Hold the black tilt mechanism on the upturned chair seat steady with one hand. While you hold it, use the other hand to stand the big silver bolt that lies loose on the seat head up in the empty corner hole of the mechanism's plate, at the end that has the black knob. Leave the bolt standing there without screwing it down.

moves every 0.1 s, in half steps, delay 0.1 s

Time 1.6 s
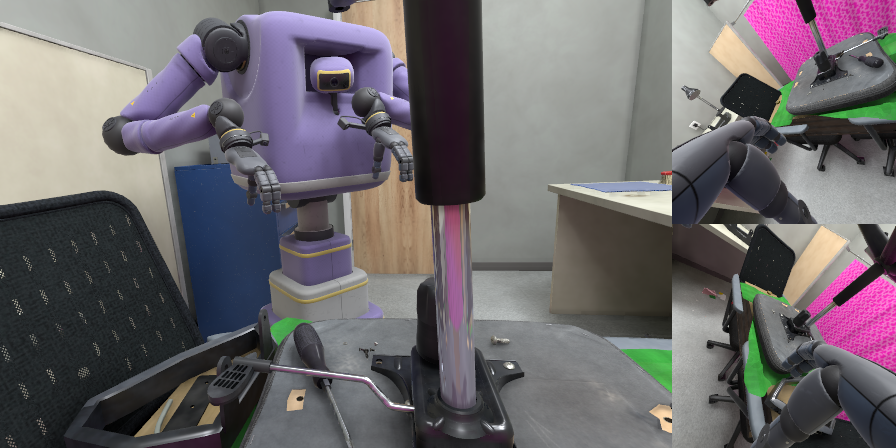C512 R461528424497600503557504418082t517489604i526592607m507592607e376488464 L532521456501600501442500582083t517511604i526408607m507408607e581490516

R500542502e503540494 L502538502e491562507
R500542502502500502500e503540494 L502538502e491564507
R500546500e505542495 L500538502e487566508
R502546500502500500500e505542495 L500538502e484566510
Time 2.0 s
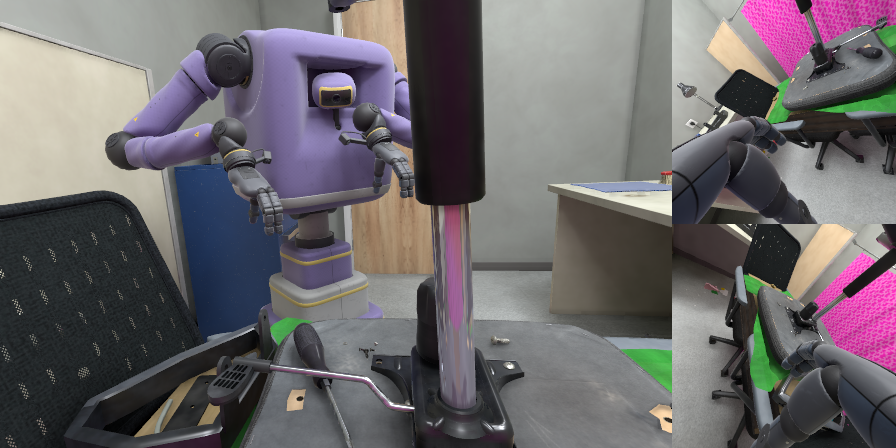C512 R461537424496600505557506418082t517489604i526592607m507592607e377494464 L532529456501600501442500582083t517511604i526408607m507408607e580500518

R500544502504500501500e503540494 L500536502e482568511
R500536502e503538492 L500530502e480568509
R500526502502500502500e502532490 L499522504e478560509
R502512502e503518492 L502510502e478542513
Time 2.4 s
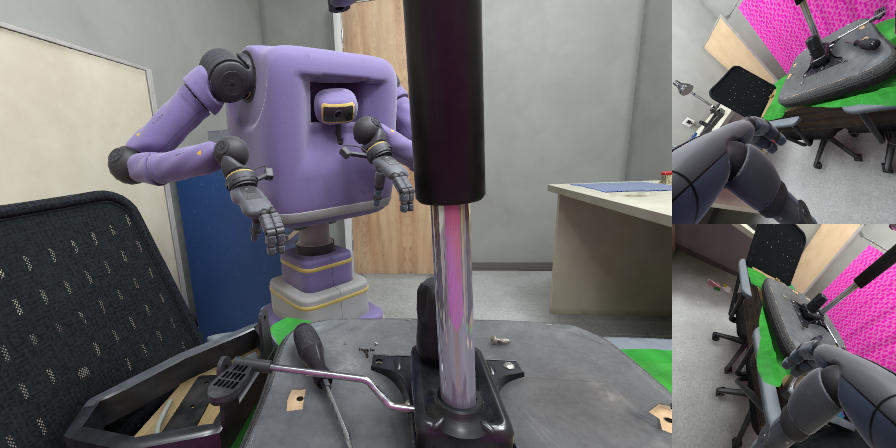C512 R461547424495600507557508418082t517489604i526592607m507592607e377503463 L532536456501600501442500582083t517511604i526408607m507408607e576515520

L502500502498498500500e482520511
R499498504
L499500504500500500500
hold
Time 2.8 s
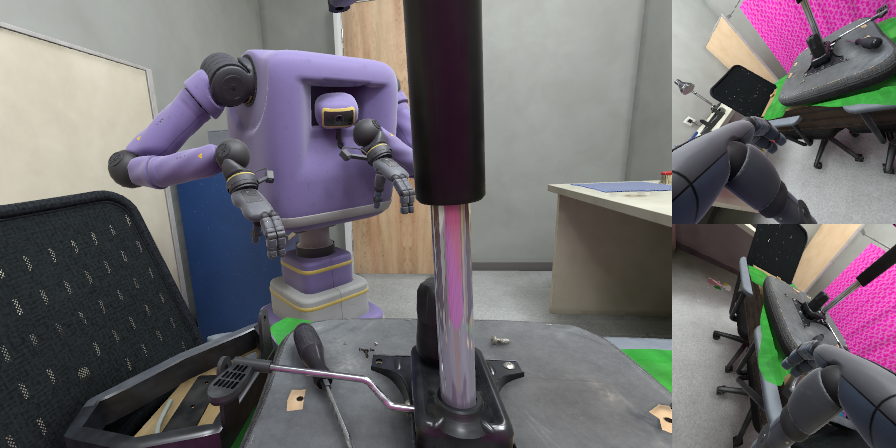C512 R461547424495600507557509418082t517489604i526592607m507592607e377505462 L532537457501600500442500581083t517511604i526408607m507408607e572521521

Rt500501500i500499500m500499500
R516498490498506500500t500511501i500488500m500488500 L513500494497500504500
R539498472498518500500 L534500481493500507500
R562496456498528500500t500515501i500489500m500489500 L552500468490498511500
R576494448498534500500t500513500i500489500m500489500 L561498461490498513500
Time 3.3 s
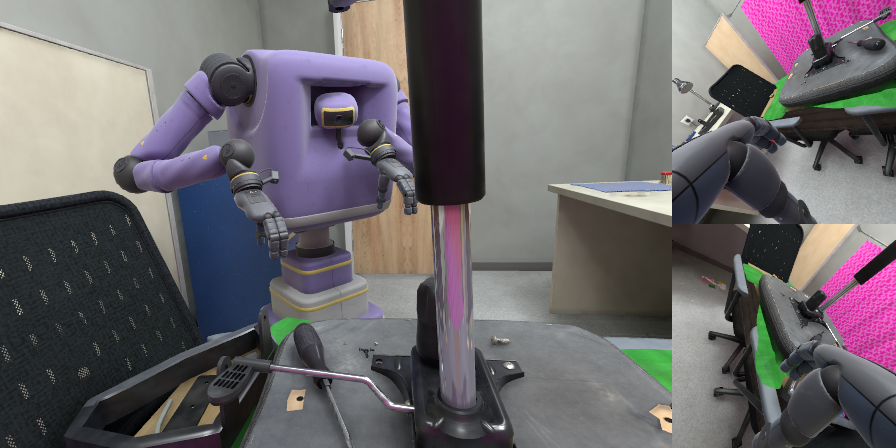C512 R465548421495600507552508415070t517497605i526583607m507583607e383510460 L535537454499600498442500581083t517511604i526408607m507408607e574520523

R582494443496536499500t500513500i500488500m500488500 L568500459488498514500
R583494441496536499500t500512500i500488500m500488500 L570500455486498514500e537484520
R583492441496536499500t500511500i500488500m500488500 L573500453486496514500e536482516
R585492439496538499500t500499500i500497500m500498500 L573498453487496516500
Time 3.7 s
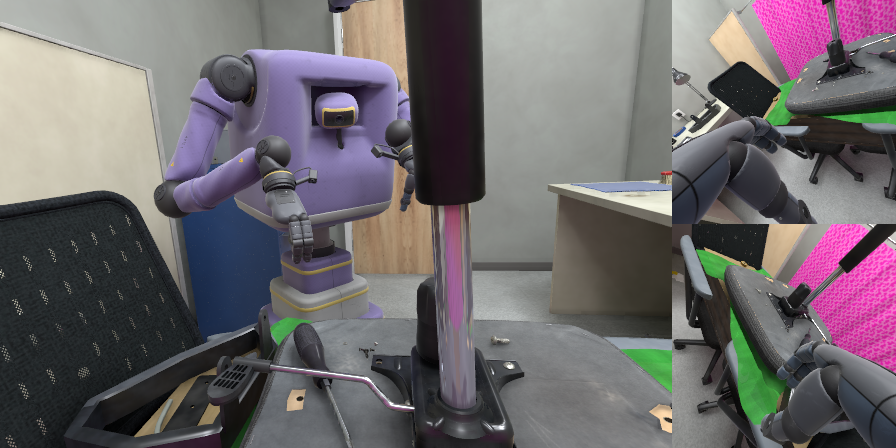C512 R482547408497600506528506404041t517512606i526569607m507569607e408525454 L549538444488599490441501580083t517511604i526408607m507408607e582518528

R585494439496538499500t500503499i500497499m500498499 L572500455487498516500
R583494441496536499500t500502500i500495500m500495500 L572500455485498516500
R583494441496536499500i500495500m500495500 L570498455486498514500
R583494441496538499500t500503500i500496500m500496500e613474466 L568498457488498514500
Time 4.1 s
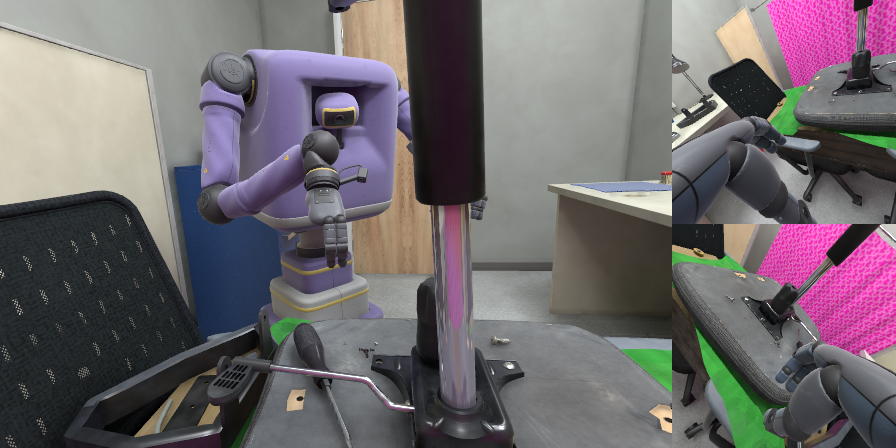C512 R502546392498600504497504400028t517518605i526562607m507562607e442527445 L567538432475595479439501579083t517511604i526408607m507408607e588514530

R581494442494536499500m500499500e607464467 L563500460488498512500
R574494445496532499500t500507499i500495499m500497499e600456472 L557500463488498512500
R567494452496530497500t500502500i500498500m500499500 L550498468490498511500
R558496457496528497500t500506499i500495499m500497500 L543498471490498509500
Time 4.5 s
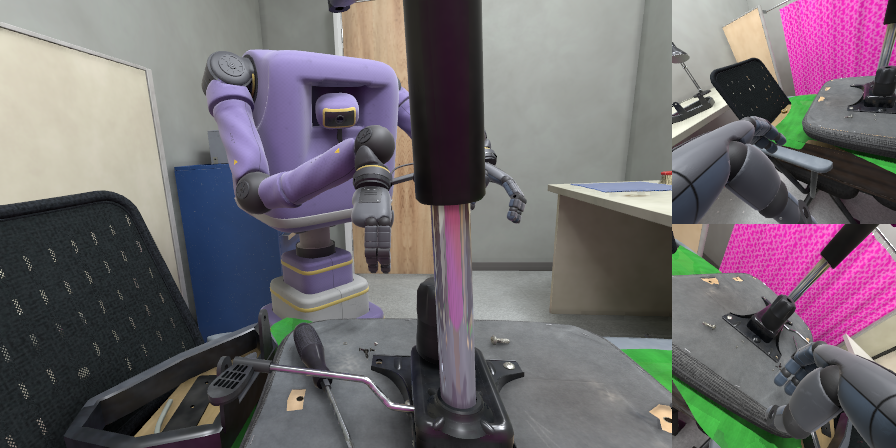C512 R518545381499600502474502403022t517521605i526559606m507559606e459520439 L578538423468590472438502578083t517511604i526408607m507408607e590512528

R549498463498522500500t500499500i500501500m500501500 L537498474493498507500
R539496470498518500500i500502500m500502500e554444470 L530500479495498507500
R526496480498512500500t500497501e531458475 L518498487495498505500
Re512480488 L507496495
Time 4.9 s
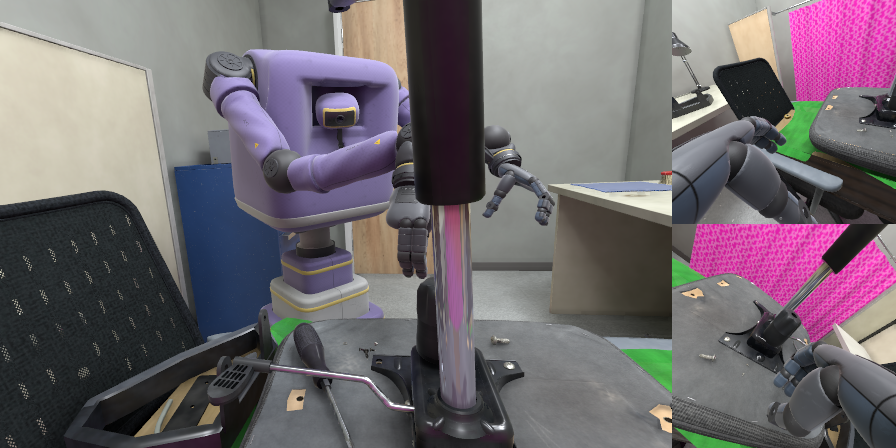C512 R529545373500600500458500409019t517523605i526558606m507558606e474509434 L587538417462587467436502577083t517511604i526408607m507408607e591510525

hold
hold
hold
hold
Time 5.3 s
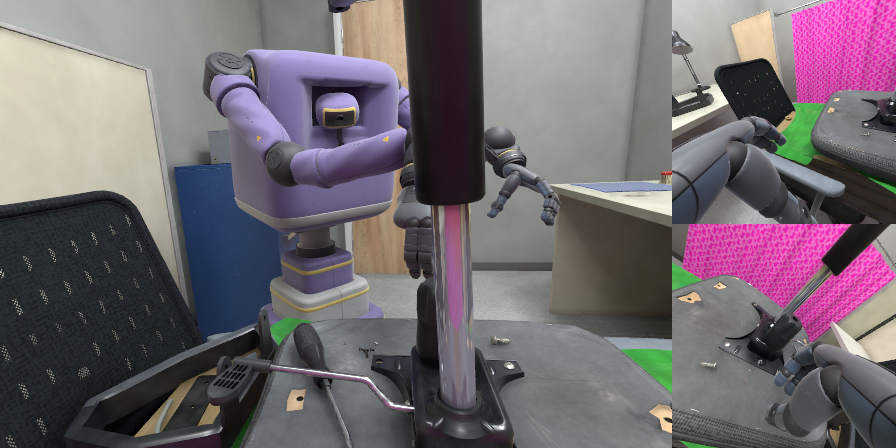C512 R530545371500600500456500410022t517521606i526559606m507559606e475507433 L588538416462586466436502577083t517511604i526408607m507408607e591510525

hold
R495496503 L495496503
hold
hold
hold
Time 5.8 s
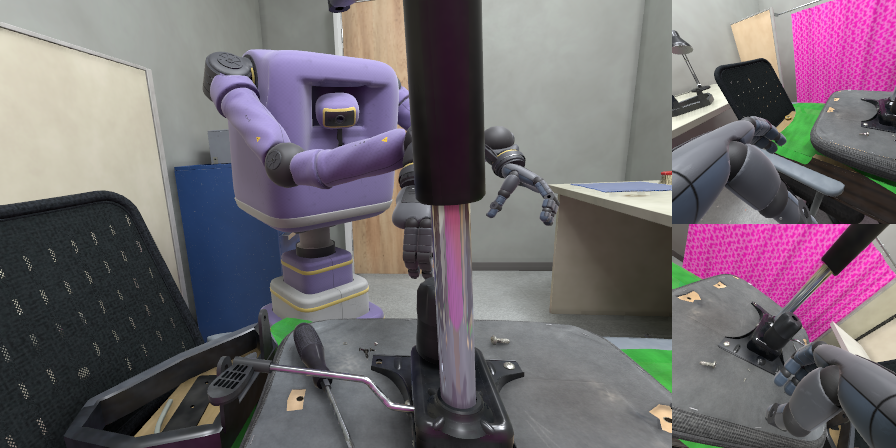C512 R530545372500600500456500410022t517521606i526559606m507559606e475507433 L588538417462586466436502577083t517511604i526408607m507408607e591510525

hold
Re495490483
Re487482469
Re486478465
Re487478467
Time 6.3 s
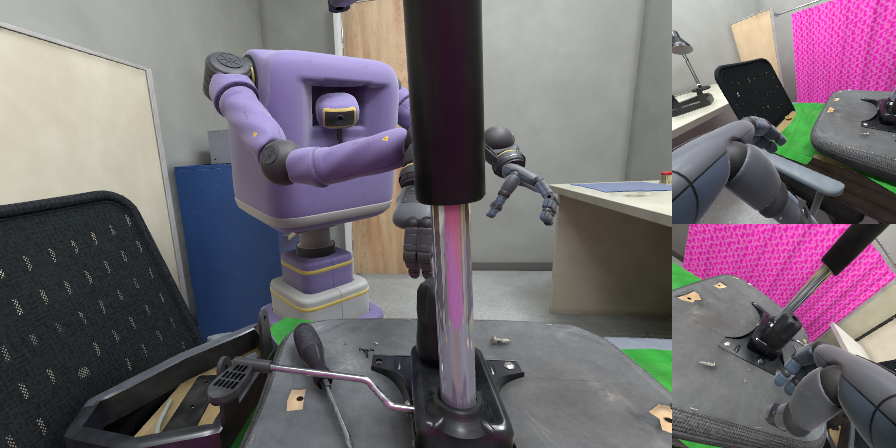C512 R530545371500600500456499410022t517521606i526559606m507559606e473506430 L588538417462586466436502577083t517511604i526408607m507408607e591510525

Re489476470
Re491474470
Re493472470
R498498502e494470473
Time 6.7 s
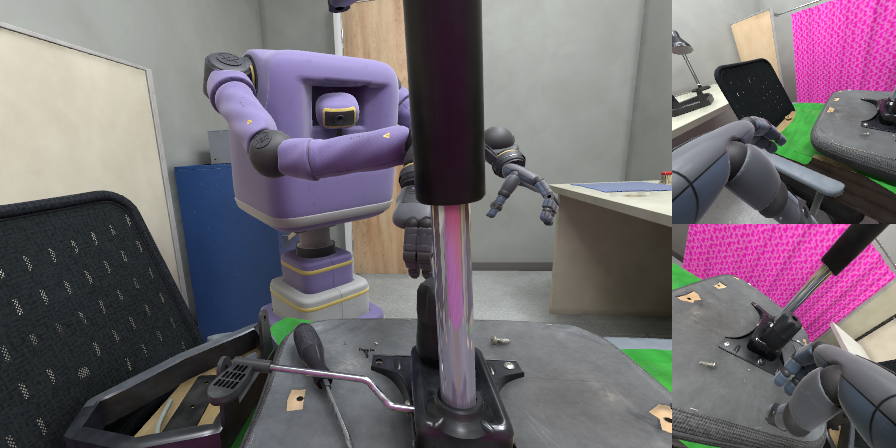C512 R530545371499600499456499410022t517521606i526559606m507559606e470501423 L588538417462586466436502577083t517511604i526408607m507408607e591510525

Re496468475
Re498468477
R498498502e500468478
Re501466480
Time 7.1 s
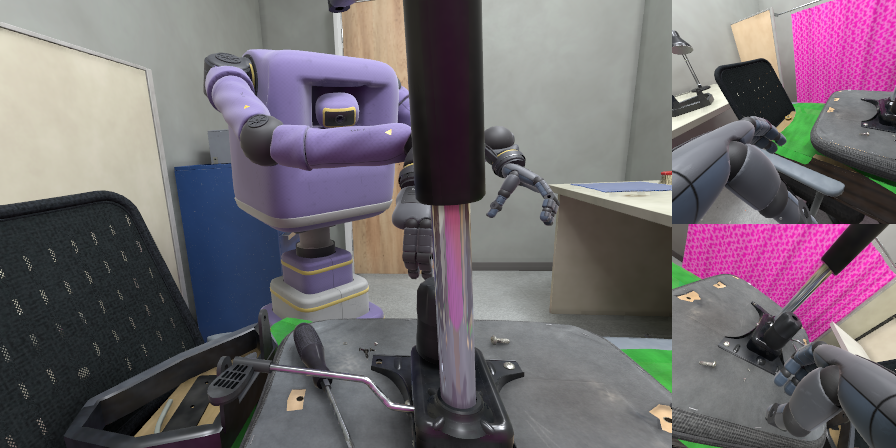C512 R530545371500600499456499410022t517521606i526559606m507559606e468493416 L588538417462586466436502577083t517511604i526408607m507408607e591510525

Re503464482
R499496504e505464485
Re507464485
Re508464487
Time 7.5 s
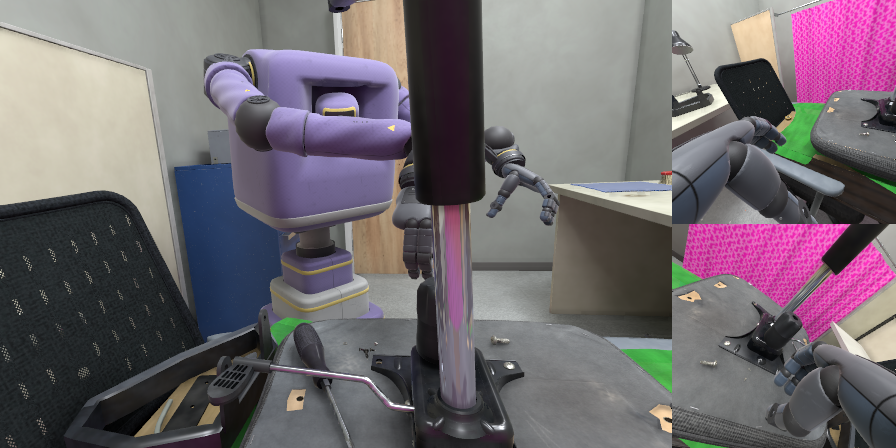C512 R530545372500600499456499410022t517521606i526559606m507559606e468486412 L588538417462586466436502577083t517511604i526408607m507408607e591510525

Re507472493
R498496502
hold
hold
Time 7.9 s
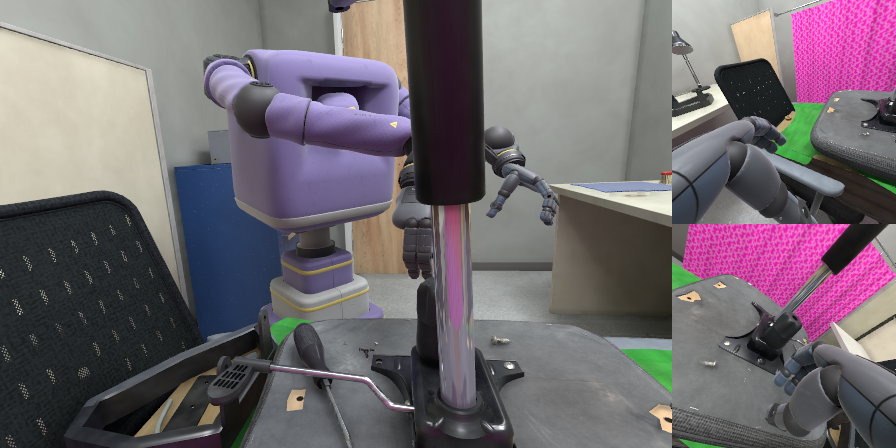C512 R530545371500600499455499410022t517521606i526559606m507559606e468482411 L588538417462586466436502577083t517511604i526408607m507408607e591510525

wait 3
Re503504496 Le509500495
R498496502
Re499508492 L500496502e507510495
Re500510490 Le507514495
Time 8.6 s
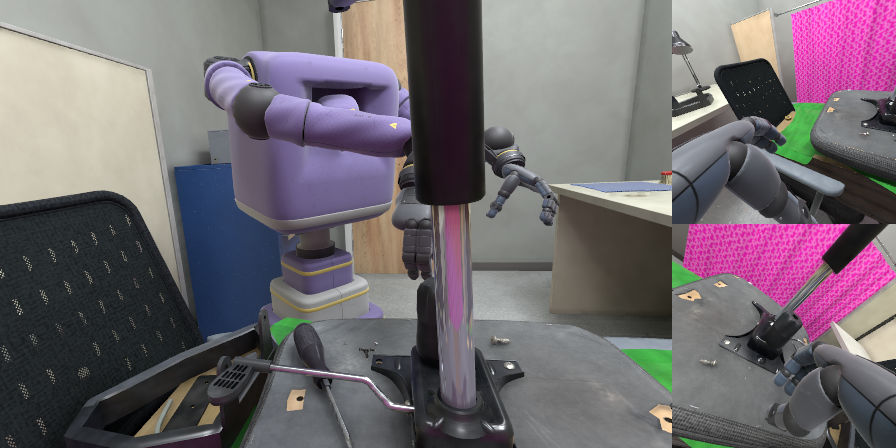C512 R530545372500600500456499410022t517521606i526559606m507559606e468483410 L588538417462586466436502577083t517511604i526408607m507408607e592510525

Re498514489 Le509518493
Re498514488 Le509516493
R500494502e498516488 Le510520491
Re498518486 Le512522492
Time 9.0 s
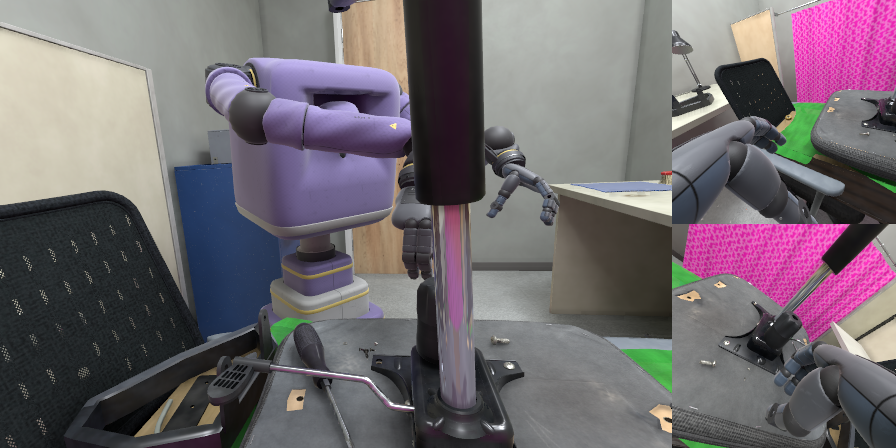C512 R530545371500600499456499410022t517521606i526559606m507559606e466486407 L588538417462586466436502577083t517511604i526408607m507408607e594515524

R498496502e499520484 Le512524490
Re497522483 L500494502e514526490
Re499522482 Le514528488
Re499524482 Le514530488
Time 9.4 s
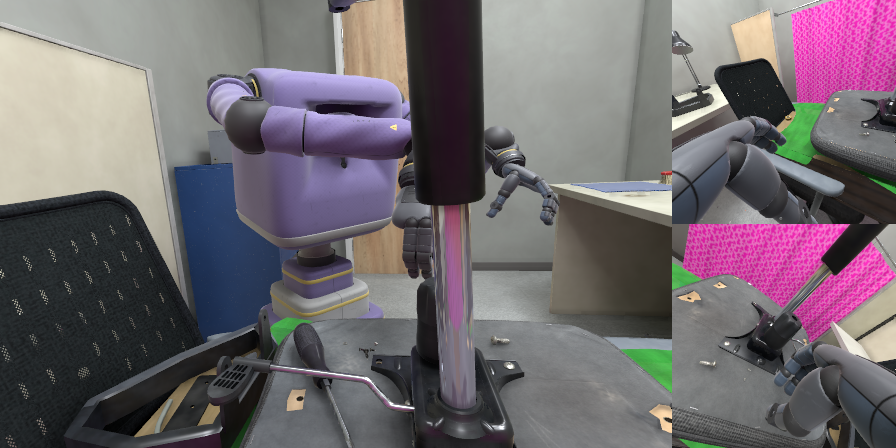C512 R530544371500600499456499410022t517521606i526559606m507559606e465491403 L588538417462586466436502577083t517511604i526408607m507408607e597521523

Re499526482 L498496502e514530486
Re501526482 Le517530485
Re501526480 Le517532485
R498496502e501526480 Le517532483
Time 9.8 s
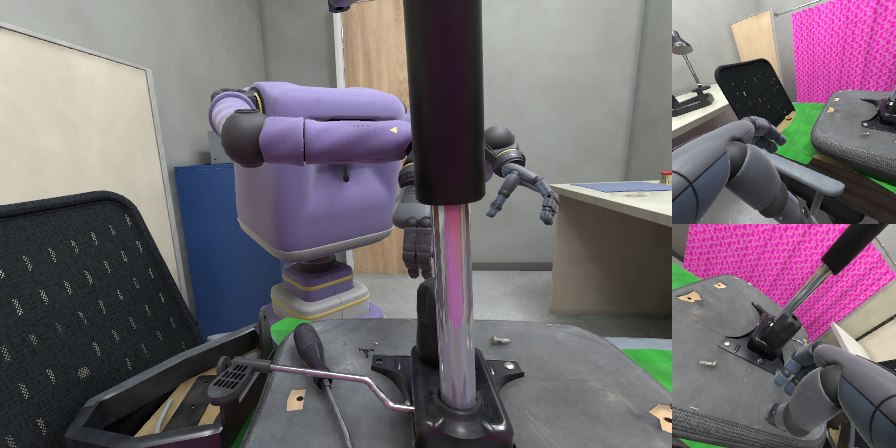C512 R530544371500600499456499410022t517521606i526559606m507559606e464495400 L588538417462586466436502577083t517511604i526408607m507408607e600526521

Re501528480 L497496504500502500500e517532481
Re503528480 Le517532481
Re505528483 Le516532478
Re505526483 Le516530478
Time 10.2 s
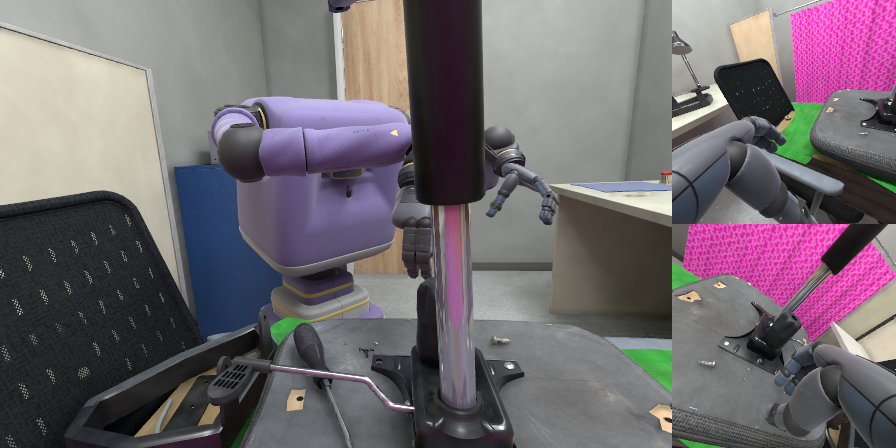C512 R530544371500600499456499410022t517521606i526559606m507559606e464501395 L588538417462586466436502577083t517511604i526408607m507408607e604533517

Re505518481 Le516528476
Re506504479 Le516528476
Re506494479 Le516528474
Re505494481 Le516528474
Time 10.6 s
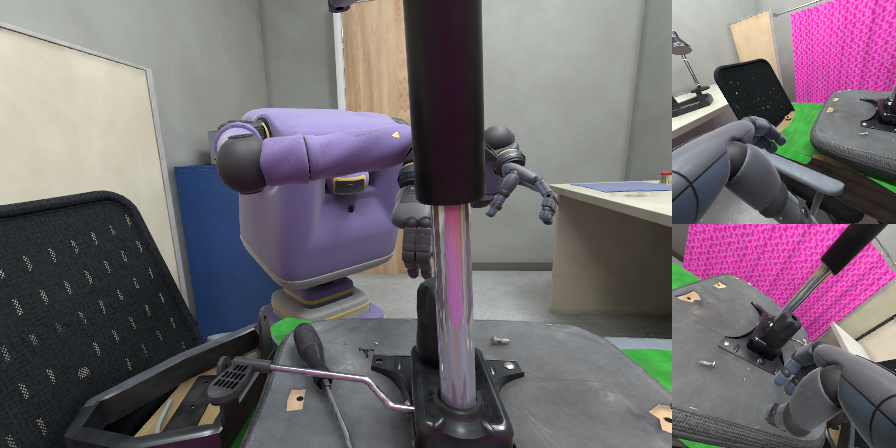C512 R530544371500600499456499410022t517521606i526559606m507559606e464504391 L588538417462586466436502577083t517511604i526408607m507408607e607540513

Re505496483 L498498502e515528472
Re505496483 Le515528472
R498498502e505496485 Le515528472
Re504498487 L500498502e515526472
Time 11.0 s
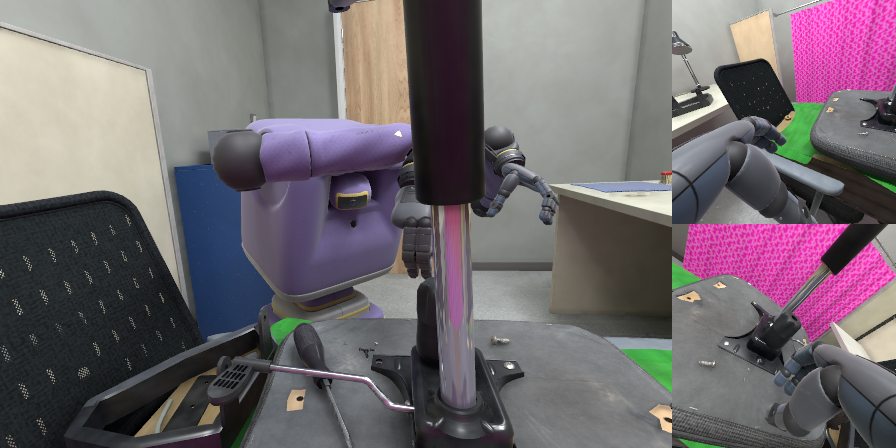C512 R530544371500600499456499410022t517521606i526559606m507559606e465502385 L588538417461586466436502577083t517511604i526408607m507408607e612547506

Re506500487 L500498502500500498500e515524470
R498498502e506502489 Le515524468
Re506504489 Le515524468
Re506506489 Le515524468
